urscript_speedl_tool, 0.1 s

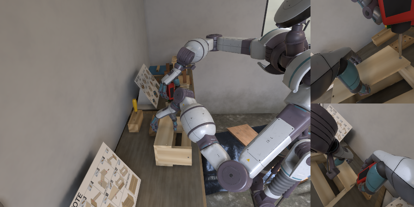R 41 571 1090, 1 100 -1, -96 0 -29, 36, tips 14 27 152, 29 80 154, 6 86 155. L -4 717 961, 2 100 -1, 99 -2 -16, 88, tips 21 -5 153, 29 -113 155, 6 -114 154. Base. Camera 1704, -5 49 87, 100 9 0

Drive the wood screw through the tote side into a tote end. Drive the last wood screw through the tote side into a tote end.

speedl(in_tool([0.006, 0.007, -0.006, 0.00, 0.00, 0.00]), a=5) # right
rq_move(210) # right
set_thumb([0.000, 0.000, 0.000]) # right
set_index([0.000, 0.000, 0.000]) # right
set_middle([0.000, 0.000, 0.000]) # right
speedl(in_tool([0.000, 0.000, 0.000, 0.00, 0.00, 0.00]), a=5) # left
rq_move(97) # left
set_thumb([0.000, 0.000, 0.000]) # left
set_index([0.000, 0.000, 0.000]) # left
set_middle([0.000, 0.000, 0.000]) # left
set_base([0.000, 0.000, 0.00])
